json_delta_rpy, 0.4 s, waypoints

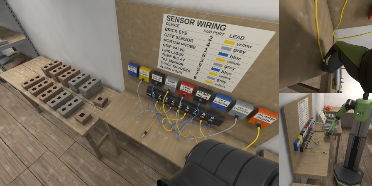R -7 -476 832, -70 4 -72, -8 -100 2, 15, tips 13 26 124, 15 69 125, 6 43 74, -10 40 66. Base. Head -34 46. Camera 117 -45 1625, 58 -39 -72, -56 -83 0

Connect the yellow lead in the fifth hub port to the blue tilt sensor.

{"arm": {"position": {"x": 0.0, "y": 0.0, "z": -2.0}, "rotation": {"roll": -0.2, "pitch": 0.0, "yaw": 0.3}, "grip": 0.00, "thumb": {"thumb_x": 2.1, "thumb_y": 5.9, "thumb_z": 0.1}, "index": {"index_x": 0.8, "index_y": -9.1, "index_z": -0.5}, "middle": {"middle_x": 0.0, "middle_y": 0.3, "middle_z": 0.1}, "ring": {"ring_x": 0.0, "ring_y": 0.0, "ring_z": -0.3}}, "head": {"pan": 0.2, "tilt": -0.1}}
